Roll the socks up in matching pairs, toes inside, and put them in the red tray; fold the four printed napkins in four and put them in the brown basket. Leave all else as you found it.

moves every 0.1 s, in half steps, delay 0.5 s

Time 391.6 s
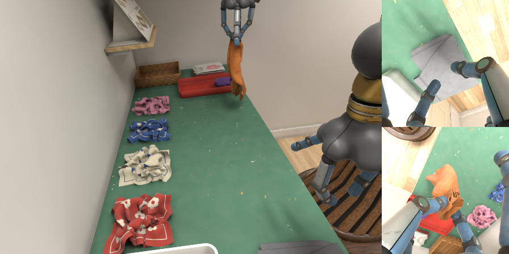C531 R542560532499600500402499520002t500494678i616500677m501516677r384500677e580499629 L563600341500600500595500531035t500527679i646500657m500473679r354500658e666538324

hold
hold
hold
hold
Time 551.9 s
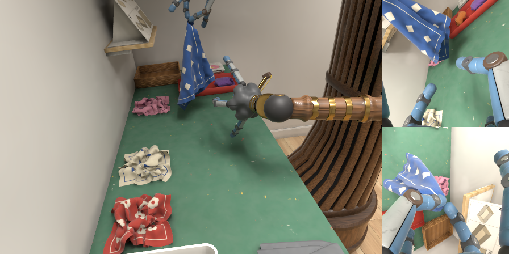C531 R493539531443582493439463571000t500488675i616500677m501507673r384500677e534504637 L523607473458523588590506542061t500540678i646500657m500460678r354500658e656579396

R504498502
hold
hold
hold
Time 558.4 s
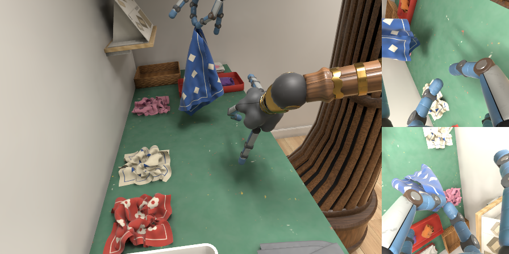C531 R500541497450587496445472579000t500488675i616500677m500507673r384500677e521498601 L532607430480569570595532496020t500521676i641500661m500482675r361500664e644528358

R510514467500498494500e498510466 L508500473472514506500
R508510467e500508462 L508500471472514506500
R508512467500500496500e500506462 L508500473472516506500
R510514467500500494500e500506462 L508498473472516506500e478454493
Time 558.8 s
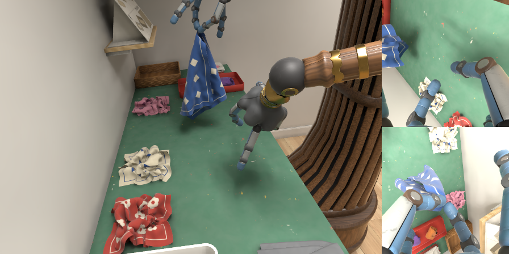C531 R501544489453588497444473579000t500488675i616500677m500507673r384500677e521499593 L534608422484581557591534477035t500527679i645500658m500473679r355500658e640517355

R508512469500500494500 L508498473474516506500e478458495
R508512469500500496500 L508500473474516506500e478462497
R508512467500500496500 L508502473472514506500e478470499
R510512467498500496500 L508500473472514506500e492486498
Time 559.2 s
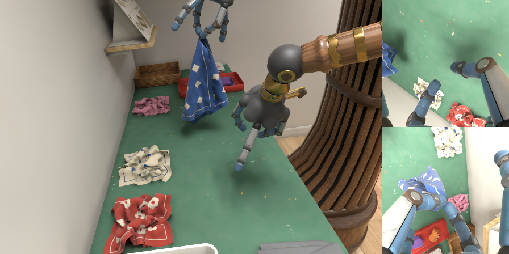C531 R503547481457590497443475578000t500488675i616500677m500507673r384500677e520500585 L535609415486590541586532460035t500527679i646500657m500473679r354500658e637508352

R508512471498500496500 L509500475474514506500e492496500
R505520490500498496500 L505498488484508503500
R501528510500498494500
R499534520500498494500
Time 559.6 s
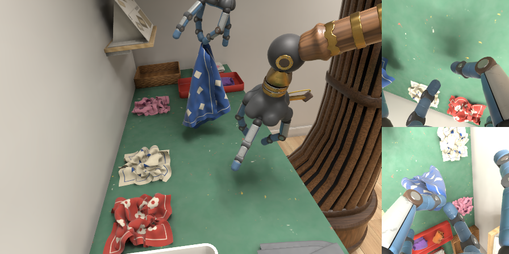C531 R504551473461592498442477578000t500488675i616500677m500507673r384500677e520501578 L536609408485596524579526444035t500527679i646500657m500473679r354500658e634499352

R499534522500498496500
R501532520500498496500 L502498502
R501534518502500494500e503518510
R501532518502500494500e502516508
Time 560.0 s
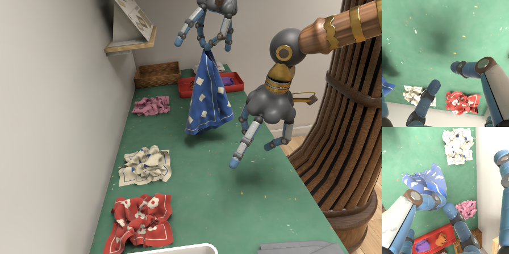C531 R505556470464593497441480578000t500488675i616500677m500507673r384500677e521505575 L537610404484598514574521436035t500527679i646500657m500473679r354500658e633498351

R501532518e503518512
R501534518500498496500e503520514
R499534520500498494500e505522512
R499532520502500494500e505522512
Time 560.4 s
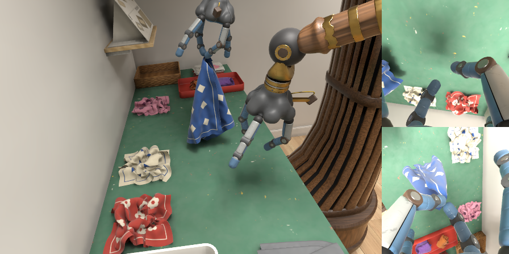C531 R504564474468595498439482577000t500488675i616500677m500507673r384500677e521509579 L537610404484598513574521437035t500527679i646500657m500473679r354500658e633498351

R499532518500500494500e504520508
R501534518500498496500e505520510
R501532520502496496500e505518512
R500530528502492496500e503512522
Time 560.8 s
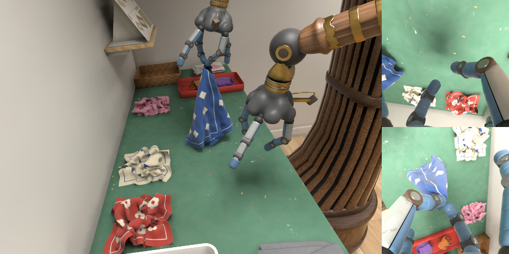C531 R504571478472596498438484577000t500488675i616500677m500507673r384500677e522514583 L537610404484598514575521437035t500527679i646500657m500473679r354500658e633498351

R498530536502488496500
R498528540502484498500
R498528540504484498500
R498526540504484498500
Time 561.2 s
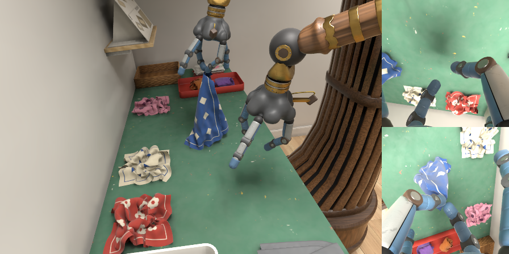C531 R504579481476597498436485576000t500488675i616500677m500507673r384500677e523518587 L537610404484598514575521437035t500527679i646500657m500473679r354500658e633498351

R498528540504484498500
R498528540504484496500e506506534
R498528540504484496500
R498528540504484498500e512522531
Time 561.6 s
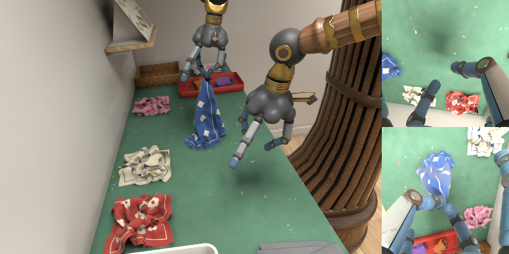C531 R503586489478598498428485568000t500488675i616500677m500507673r384500677e524521595 L537610404484598514574521437035t500527679i646500657m500473679r354500658e633498351

R498528538502484498500
R500528538502484498500
R498528540504484498500
R498528540504486496500
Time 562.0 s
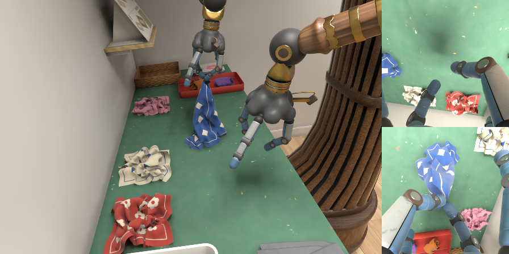C531 R503593497481598498420485558000t500488675i616500677m500507673r384500677e526522603 L537610404484598514575521437035t500527679i646500657m500473679r354500658e634498351

R498528540504486496500
R498528540504484498500
R498528540504484498500e508498526
R498528540504484498500e508496526
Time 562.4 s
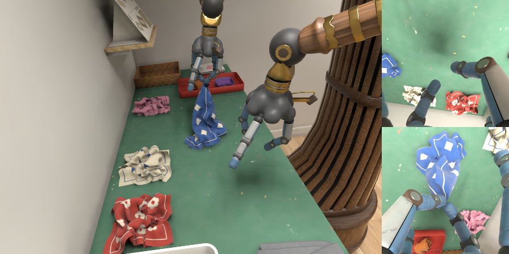C531 R502599506482598498413485547000t500488675i616500677m500507673r384500677e529526611 L537610404484598514574521437035t500527679i646500657m500473679r354500658e634498351

R496526538504484498500e510502525 L502500506
R498528538502480498500e510502525 L499504518
R500526538502476498500 L496510532
R500524540504472498500 L496512540
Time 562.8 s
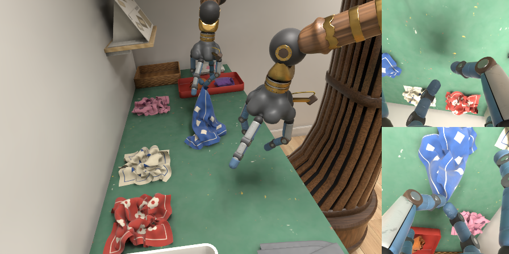C531 R502606514485599499408486536000t500488675i616500677m500507673r384500677e531527617 L537610404484598514575521437035t500527679i646500657m500473679r354500658e634498351

R500524538504472498500 L497510542
R502526538502474500500 L496510538
R502524538502474500500 L496512540
R500524538502474498500e507490522 L496512540
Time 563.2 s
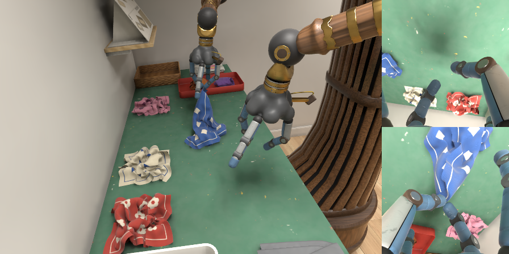C531 R501612522487599499403487520000t500488675i616500677m500507673r384500677e534527624 L537611407484598514574521437035t500527679i646500657m500473679r354500658e631500352

R500526538504474498500e505488520 L496512540
R500526538504474498500e507492522 L496512540
R500526538502474498500e509496521 L496512540
R498524538502474500500e509494521 L496510540
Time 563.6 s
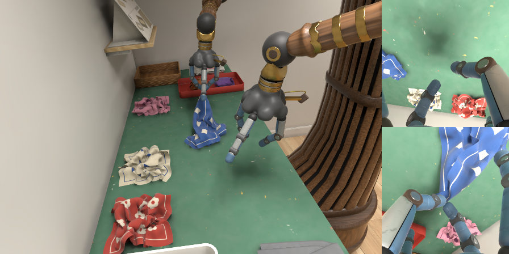C531 R501618530488599498401488499000t500488675i616500677m500507673r384500677e537527630 L535614416484598514575521437035t500527679i646500657m500473679r354500658e626504353

R500524538504474500500 L498512540
R502524538504474498500 L498512538
R502526538502474498500 L496510538
R500524538502474500500 L496510540e465518512
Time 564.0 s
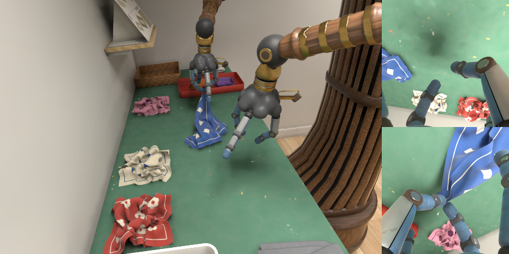C531 R501624538490599498403490478000t500488675i616500677m500507673r384500677e538525635 L534617424484598514575521437035t500527679i646500657m500473679r354500658e621509354

R500524538504472500500 L496512540
R498526540504472498500 L496512540
R500526538502474498500e502492508 L496512540
R502524536502474498500 L496512540
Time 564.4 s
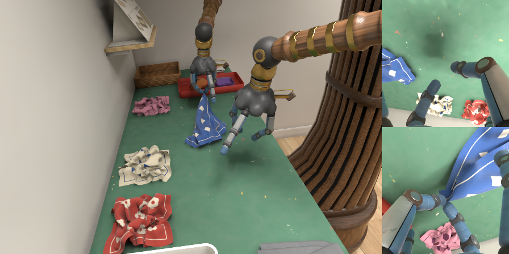C531 R501630546491600499409492459000t500488675i616500677m500507673r384500677e541524639 L533620433484598514575521437035t500527679i646500657m500473679r354500658e616514356

R502522536502476500500 L496510536
R501514524502486500500t500513492 L499506524
hold
hold
